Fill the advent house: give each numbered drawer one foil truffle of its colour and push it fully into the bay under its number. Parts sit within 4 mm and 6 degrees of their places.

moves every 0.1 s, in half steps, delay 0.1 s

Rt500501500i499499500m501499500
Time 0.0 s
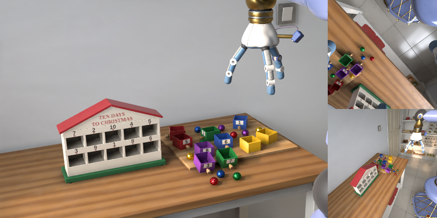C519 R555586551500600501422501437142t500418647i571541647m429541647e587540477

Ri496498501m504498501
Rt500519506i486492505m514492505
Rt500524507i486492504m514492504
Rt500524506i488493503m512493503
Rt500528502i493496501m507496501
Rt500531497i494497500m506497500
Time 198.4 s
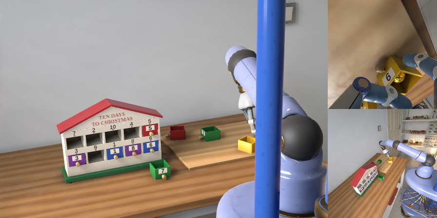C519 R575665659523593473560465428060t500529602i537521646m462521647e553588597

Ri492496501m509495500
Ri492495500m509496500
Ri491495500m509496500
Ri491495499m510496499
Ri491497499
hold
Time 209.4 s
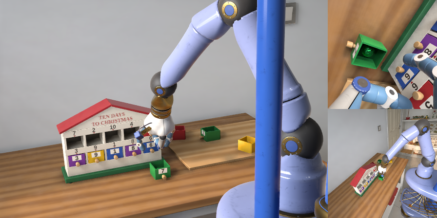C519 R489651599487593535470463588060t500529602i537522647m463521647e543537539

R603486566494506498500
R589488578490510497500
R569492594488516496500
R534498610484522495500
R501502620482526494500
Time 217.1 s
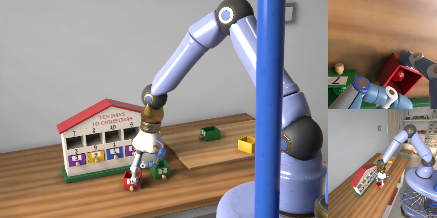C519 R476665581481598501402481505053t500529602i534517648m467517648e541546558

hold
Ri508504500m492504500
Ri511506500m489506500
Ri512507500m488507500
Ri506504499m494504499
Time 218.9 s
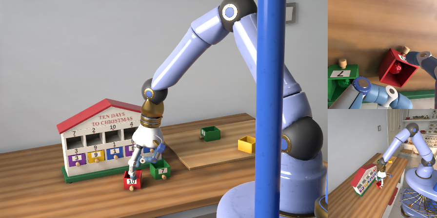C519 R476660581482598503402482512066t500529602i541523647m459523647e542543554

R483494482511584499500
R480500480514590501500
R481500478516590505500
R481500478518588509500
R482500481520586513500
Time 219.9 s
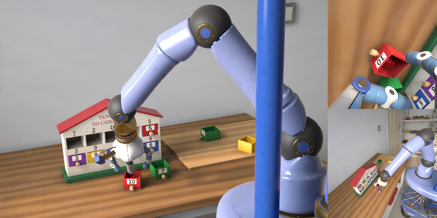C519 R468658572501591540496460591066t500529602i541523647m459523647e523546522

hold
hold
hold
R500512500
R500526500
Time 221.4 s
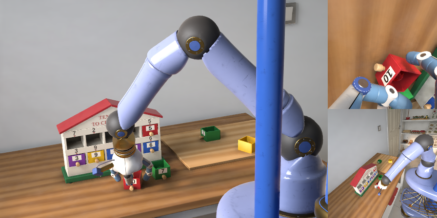C519 R467667572502590543503457590065t500529602i541523647m460523647e516551520

Ri491495500m509495500
Ri492495500m508495500
Ri491495500m508495500
hold
Ri490496500m509497500
Ri490496498m510497499
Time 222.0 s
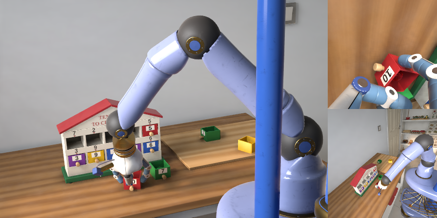C519 R467667572502590543503457590050t500529602i531517648m469516648e516551520

Ri490497498
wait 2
R501486498
R500468500498500496500
R499442502497498490500
R495422504497492485500
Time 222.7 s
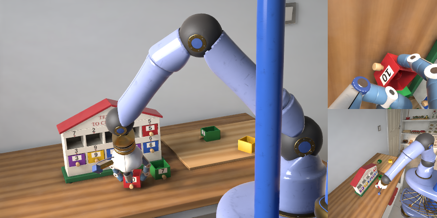C519 R467664572503590542502457590049t500529602i531516649m469515649e518550520

R486412512499474489500
R482414524502458497500
R476430537506454505500
R476452545507458510500
R480476543503474512500
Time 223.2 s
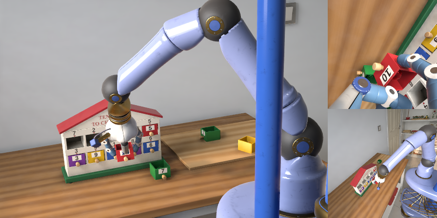C519 R463643577496590544477457587049t500529602i531515649m470515649e529542524

R488488536501488511500
R493496520
R497500508500500503500
hold
hold
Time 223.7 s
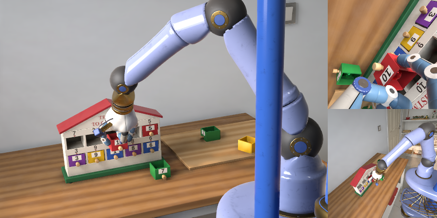C519 R459640584484589544469453583049t500529602i531515649m470515649e532540527

R498498509
R493498520
R490500525
R490500525
R490500525
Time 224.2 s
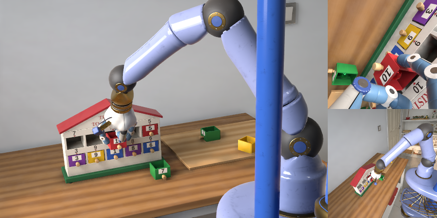C519 R458640588485589544469454583049t500529602i531515649m470515649e530542529

R491500528
R489500527
R490498525
R496500515
hold
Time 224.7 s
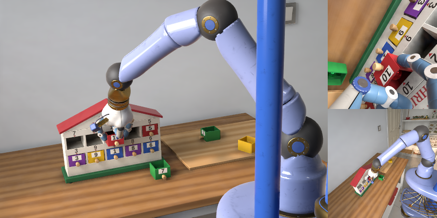C519 R455640595485589544470454583049t500529602i531515649m470515649e528544533

R500498500
hold
R500500500501498498500i508504500m492504500
Ri510506500m490506500
R502498501500500500500i510506500m490506500
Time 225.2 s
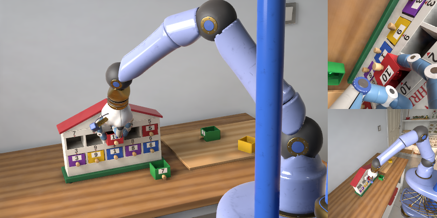C519 R455640595485588544469453583050t500529602i532516649m469515649e527544533

Ri506504499m494504499
R500500500i500501499m500502499
Ri497500499m503501499
Ri497500499m503500499
hold
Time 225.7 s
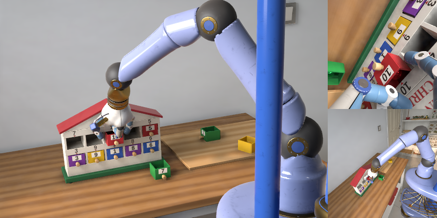C519 R455640595485588544469453583063t500529602i540521648m461522648e527544533

hold
hold
R510500475
R521506453
R538518451
R551530466
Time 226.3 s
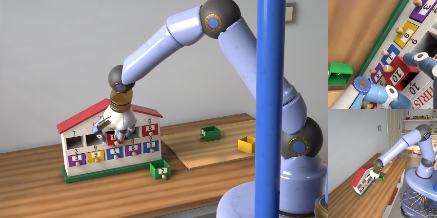C519 R458641589484588544469453583060t500529602i538521647m463521647e529542530

R550524491
R541512509
R521502521
R503500522
R491500528
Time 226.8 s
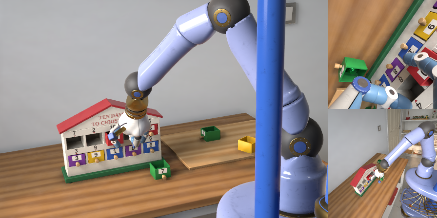C519 R468645589484588544469453583060t500529602i538521647m463521647e534539528

R487500533
R488498529
R494498518
R497498508
hold
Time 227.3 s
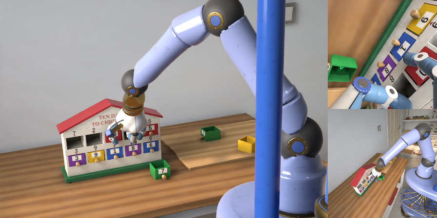C519 R465645595485589544469453583060t500529602i538521647m463521647e531542532

hold
R502500501i500502500
R501500498i500503499
R504496488i500504499
R511492476
R530494460i501500500
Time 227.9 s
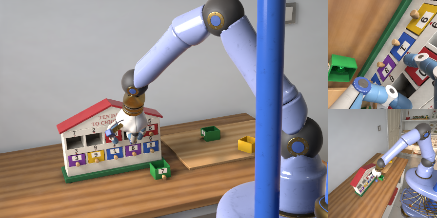C519 R466644595485588544469453583061t500529602i537523646m463521647e532541531

R553502455498500499500i500498501
R573524470496502499500
R586546490494502498500
R582554502494502498500i500499500
R568554504
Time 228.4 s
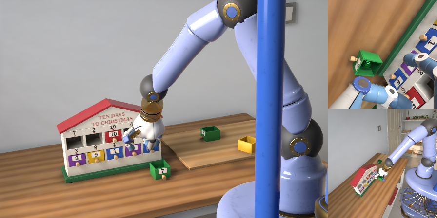C519 R481649587485589542469455584060t500529602i537522647m463521647e540537527

R543546503496500499500
R520534500
R507518500
hold
hold
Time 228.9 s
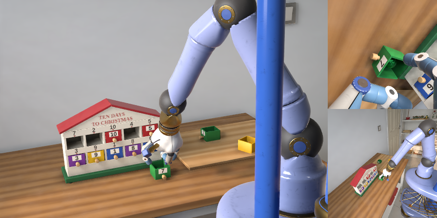C519 R491659587485591540469458585060t500529602i537522647m463521647e537538529

hold
R499510502
R500522503
R499530504
R500532503500498500500
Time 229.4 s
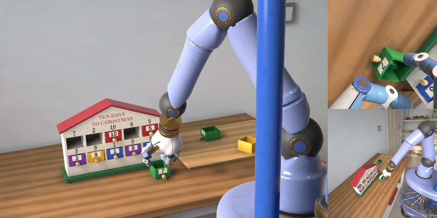C519 R491662587485591540469458585060t500529602i537522647m463521647e535539529

R499524502
R500514500
hold
hold
hold
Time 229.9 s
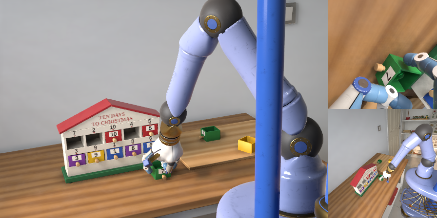C519 R491667588485591540468458585060t500529602i537522647m463521647e530542529

Ri491495500m509495500
hold
Ri491495500m509495500
Ri492495500m509495500
Ri491495500m510496499
Ri490495499
Ri490497498
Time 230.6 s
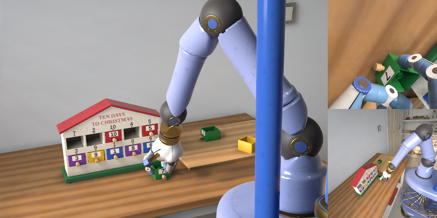C519 R491667588485591540468458585049t500529602i531516648m469516648e530542529

hold
hold
R502486501499500502500m510497498
R502468501498500506500
R500444500
R495428496500500503500
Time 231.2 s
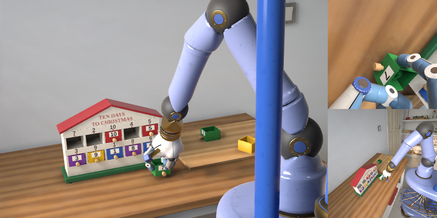C519 R491662588483590539469457585049t500529602i531515648m469515648e534540529

R477430490
R457442484502502501500
R430456476501502506500
R412464467500500510500
R398468462500500507500
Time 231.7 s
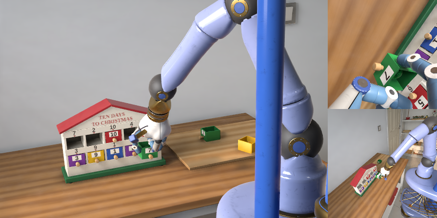C519 R479646584480589540472456585049t500529602i531515648m470515648e544535528

R392470463
R391476461499500502500
R394482461
R394488461497500500500
R398492465
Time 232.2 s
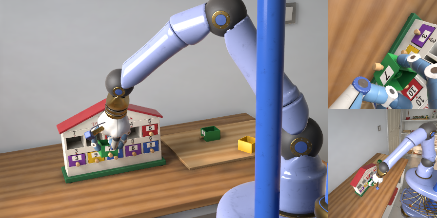C519 R450640573479590539473456586049t500529602i531515648m470515648e532540526

R415496483504500495500
R433498499512498491500
R455500516510498493500
R473500525508500496500
R490498520
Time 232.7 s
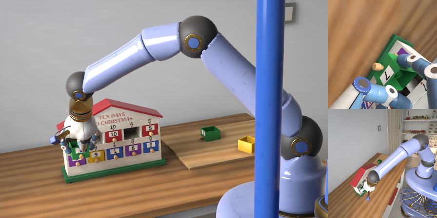C519 R432640572484589543470454584048t500529602i531515648m470515648e516552525

hold
R502500501
hold
hold
hold
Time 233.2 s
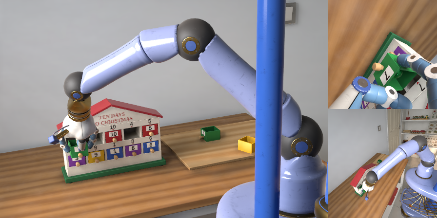C519 R431640574484588544470453583048t500529602i531515648m470515648e514554526

R495498509
R491500521500498500500
R490502525
R490498523
R492498524
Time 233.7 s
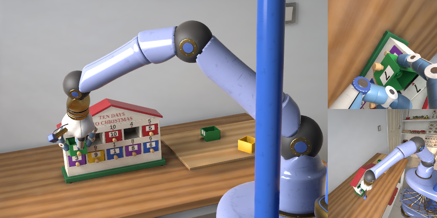C519 R430640578484588544469453583049t500529602i531515648m470515648e513555528

R491500528
R491500528
R490498525
R495500514
R499500504
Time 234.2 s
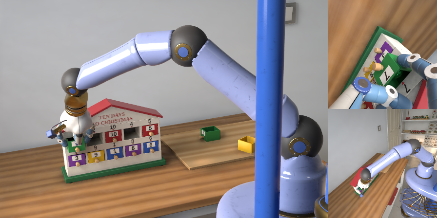C519 R427640585484588544469453583048t500529602i531515648m469514648e511558532

hold
R500498500
Ri508504500m492504500
Ri510506500m490506500
Ri510506500m490506500
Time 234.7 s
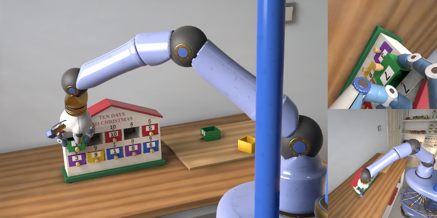C519 R427640585484588544469453583052t500529602i534517648m467516648e511558532

Ri506504499m494504499
Ri500502499m500502499
Ri497500499m503501499
Ri497500499
hold
hold
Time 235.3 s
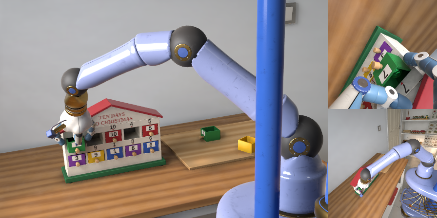C519 R427640585484588544469453583061t500529602i538521647m462521647e511558532

hold
R510502475
R522506451
R541520450
R553532467
R552526492
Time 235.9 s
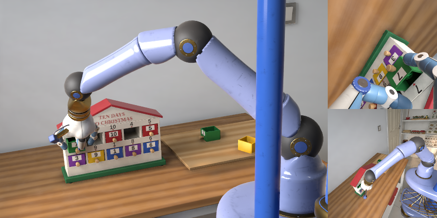C519 R432642577484588544469453583061t500529602i538521647m462521647e514554527

R541512512
R521504521
R503500520
R495498514
R495496514
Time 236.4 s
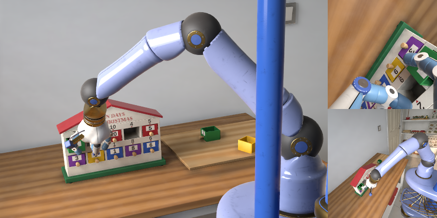C519 R440645579484588544469453583061t500529602i538521647m462521647e518551527

R493494520
R490498525
R492500524
R494500518
R497498508500500500500
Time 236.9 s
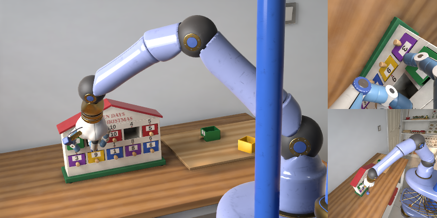C519 R438645585484588544469453583060t500529602i538521647m462521647e516553530

hold
Ri500501500
hold
hold
R505496486i500501500
R515490474500502500500i500502500
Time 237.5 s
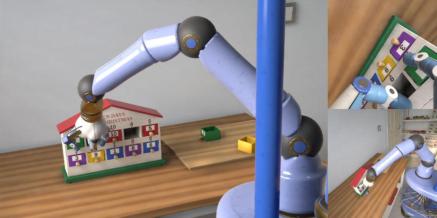C519 R437645585484588544469453583060t500529602i537521647m462521647e516553531

R540484468497508500500i500501500
R567484476494516501500i500499500
R587486501492526501500i500499500
R601492530489534501500
R609496546487538500500
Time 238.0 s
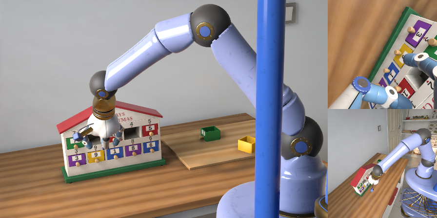C519 R450641580488590543479456587061t500529602i537522647m462521647e524545527

R610496547488540499500
R609496546490540500500
R609496546491540498500
R610496547493540500500
R607496545494540498500
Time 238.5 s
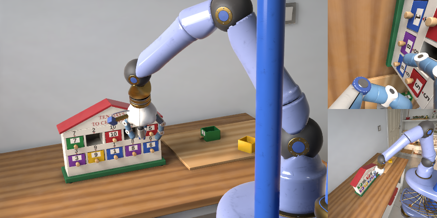C519 R480641592501593536512464593060t500529602i537522647m462521647e537538531

R610496547495542496500
R608498553495542496500
R600502564495544496500
R591508575498546496500
R573514592500546493500
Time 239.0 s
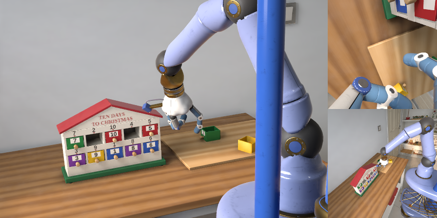C519 R509640605514595528546468583060t500529602i537522647m462521647e544536535

R556518604502546494500
R533524614503544492500
R518526617505542494500
R506530620508540493500
R501530620508538493500
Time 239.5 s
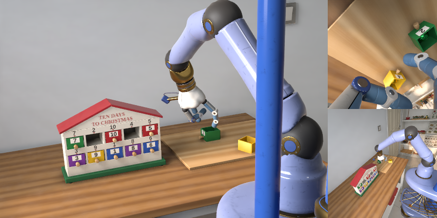C519 R523645633530594519574465557060t500529602i537522647m462521647e532549553

R499530610508534493500
R498528594509528495500
R498528562508518496500
R497528533504508498500
R497516513503502500500
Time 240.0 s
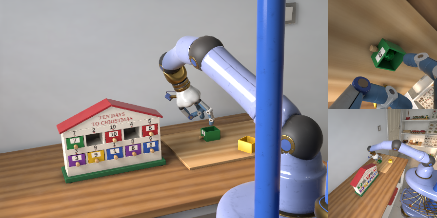C519 R524653658540591514585458532061t500529602i537522647m462521647e525574575

hold
hold
hold
R500514497
R501528496
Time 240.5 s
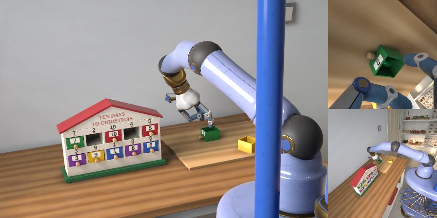C519 R524656660540590514585457531060t500529602i537522647m462521647e524576577

R500536497
R501536498500498500500
R500528500
R500518500
hold
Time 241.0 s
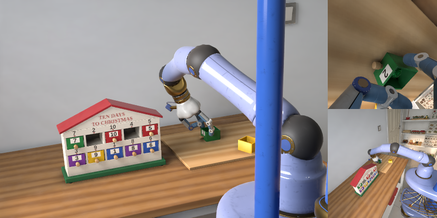C519 R524664659540590515585457531060t500529602i537522647m462521647e523579577

hold
hold
Ri492495501m509495500
hold
Ri491495500m509495500
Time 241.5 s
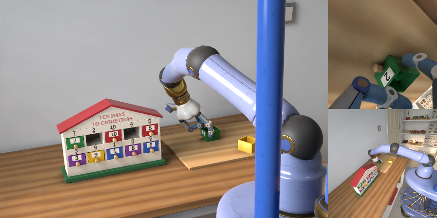C519 R524665659540590515585457531055t500529602i534520647m466519647e523580578

Ri490495499m510495499
Ri490495499m510496499
hold
hold
R498502499i490497498
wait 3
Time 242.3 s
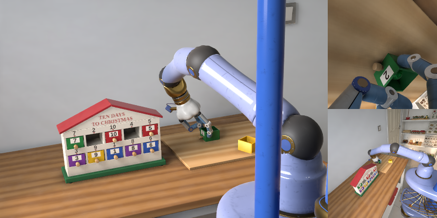C519 R524665659540590515585457531049t500529602i531516648m469516648e523580577

hold
R501486498
R500466497
R500444490503498502500
R500432480506494505500
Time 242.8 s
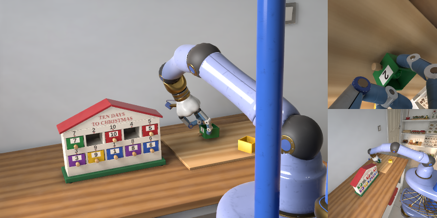C519 R524660659540590515585457531049t500529602i531515648m469515648e523578577

R497438452505486504500
R492454425501478498500
R488464400498470496500
R487466382494464495500
R486468371492462494500
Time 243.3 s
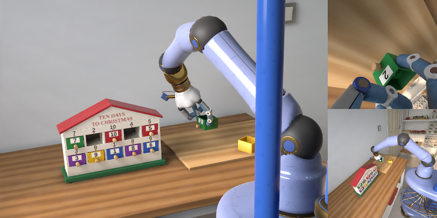C519 R521646641535590525577457546049t500529602i531515648m469515648e525557559

R483470371495462494500
R475474375498460496500
R464478379501458496500
R449482390504456495500
R433486400504454498500
